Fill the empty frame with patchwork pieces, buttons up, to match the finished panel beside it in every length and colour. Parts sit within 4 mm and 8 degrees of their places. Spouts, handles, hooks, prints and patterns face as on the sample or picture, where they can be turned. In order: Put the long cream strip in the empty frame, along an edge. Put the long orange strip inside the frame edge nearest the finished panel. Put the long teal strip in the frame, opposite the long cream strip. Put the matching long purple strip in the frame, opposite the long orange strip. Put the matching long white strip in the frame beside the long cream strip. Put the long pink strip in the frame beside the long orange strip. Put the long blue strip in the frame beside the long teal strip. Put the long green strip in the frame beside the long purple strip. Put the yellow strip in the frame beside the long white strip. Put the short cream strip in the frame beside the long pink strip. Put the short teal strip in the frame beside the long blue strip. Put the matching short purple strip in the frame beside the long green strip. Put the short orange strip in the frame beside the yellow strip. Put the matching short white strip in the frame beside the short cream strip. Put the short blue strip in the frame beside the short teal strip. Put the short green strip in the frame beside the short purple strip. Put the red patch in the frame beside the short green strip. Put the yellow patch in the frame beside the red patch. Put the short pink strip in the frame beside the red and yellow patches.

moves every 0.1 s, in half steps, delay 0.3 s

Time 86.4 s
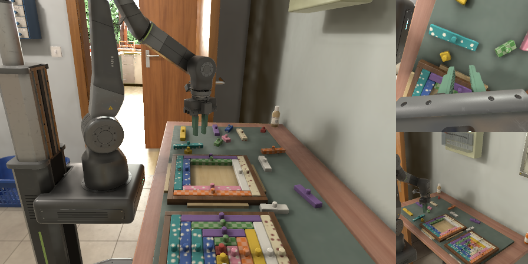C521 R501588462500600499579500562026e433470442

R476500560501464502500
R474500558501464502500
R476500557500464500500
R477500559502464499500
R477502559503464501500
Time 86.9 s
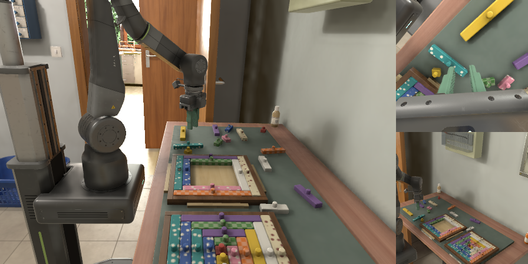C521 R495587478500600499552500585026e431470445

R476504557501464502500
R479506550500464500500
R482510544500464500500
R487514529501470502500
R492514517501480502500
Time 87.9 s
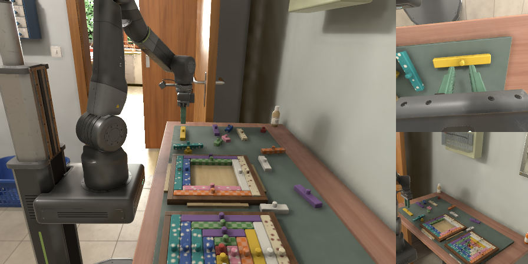C521 R485591502500600500496500600026e434472454

hold
R500500496
hold
hold
hold
R500514500
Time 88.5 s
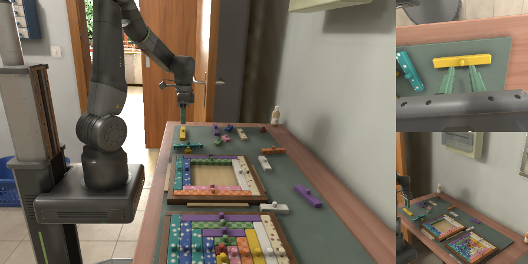C521 R485591502501600500496500600026e434472454

R500530500
R502536499
R501534497
R499526498
R499518498
R499508498
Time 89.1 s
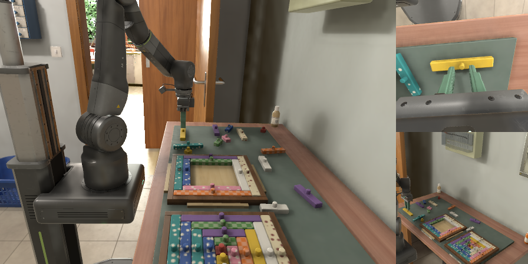C521 R485597502500600500496500600026e437473458

hold
hold
R501500497500500500482
hold
hold
hold
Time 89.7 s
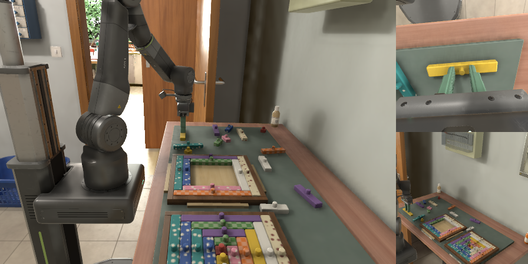C521 R485601502501600500496500600026e439474461

hold
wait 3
R500490500
R500480500
R499470498
R500462496
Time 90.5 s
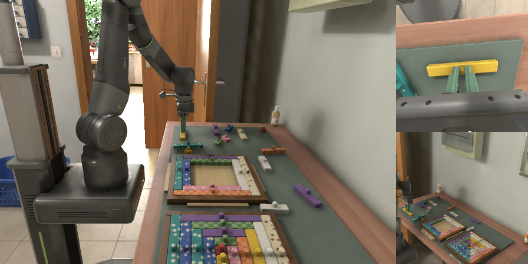C521 R485601502500600500496500600010e439474461

R506464482
R516470465498500501500
R527478441
R537484423
R542488411497500499500
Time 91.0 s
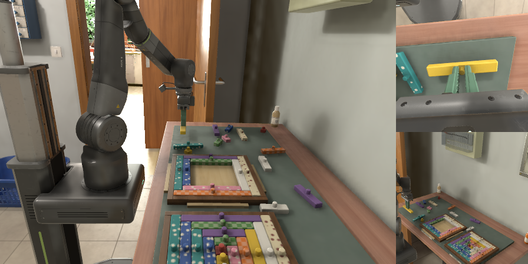C521 R486593501501600500496500600010e435472455

R543494406
R544498403497500499500
R545500402497500499500
R545500402
R545500402496500500500
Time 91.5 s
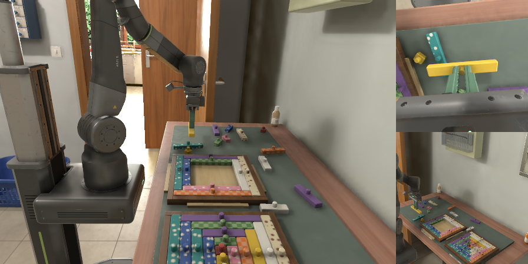C521 R496589480500600499496501600010e434471447

R545500402
R546500404496500498500
R546500404496500498500
R545500402
R545502402496500500500
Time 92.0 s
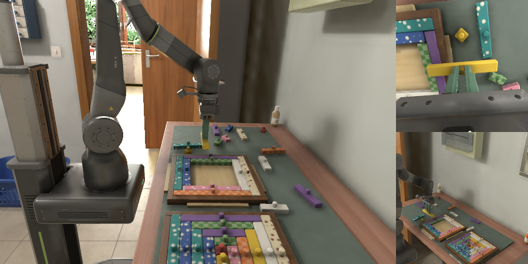C521 R508589453499600497496503600010e439471444

R545504405
R541508414
R535510427496500498500
R524512448
R513512468497500499500
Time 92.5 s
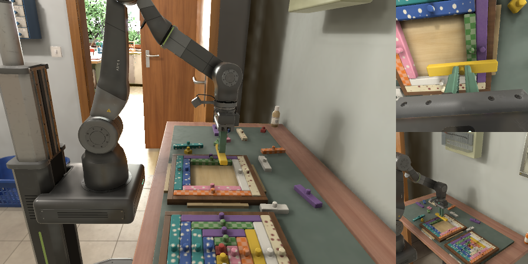C521 R521589427500600495496505600010e449473440

R506506487
hold
hold
hold
hold
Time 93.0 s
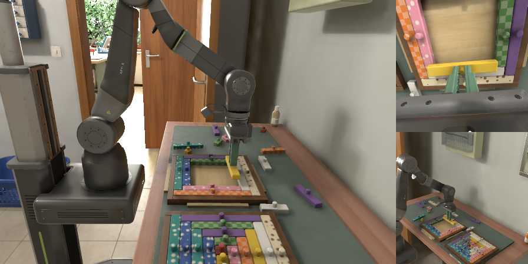C521 R527592414500600494497506600010e457475436

hold
R498498501
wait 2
R498506501
R498514501
R498518501
R498516501
R499510503
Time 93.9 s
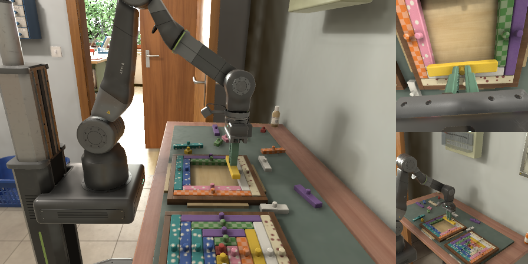C521 R527593415500600493496507600010e457475436

R499506506
R498506504504500500500
R498506501509500499500
R500510500509500499500
R503512498507500500500
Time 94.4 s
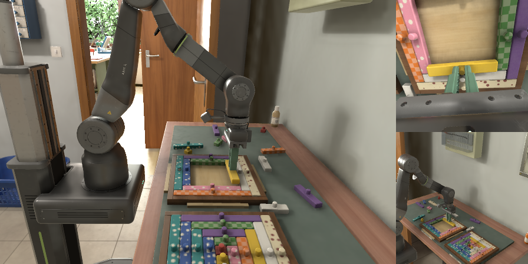C521 R527596415500600493496507600010e460476437

R503510498
R502506499501500502516
R500502500500500500500
hold
R498500501
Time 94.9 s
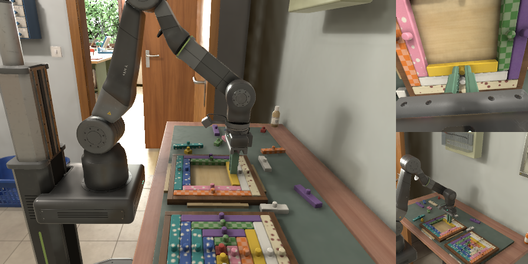C521 R528599415500600500496500600010e463477435

R498500501
hold
hold
hold
R498484501
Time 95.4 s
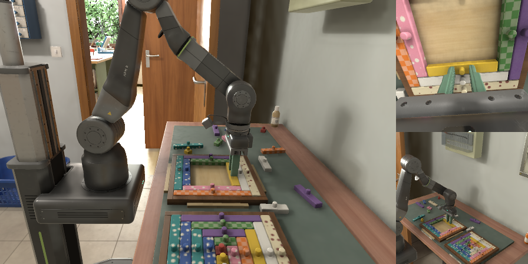C521 R528600415500600500496500600026e463478435

R499468503
R500458516
R505456535
R512462558500498500500
R518472578
R520482591
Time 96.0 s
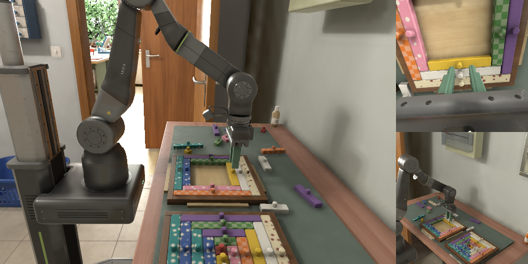C521 R528593417500600500496500600026e459476436

R521490595
R522496597502498499500
R522500597
R521500595
R521500595500498500500
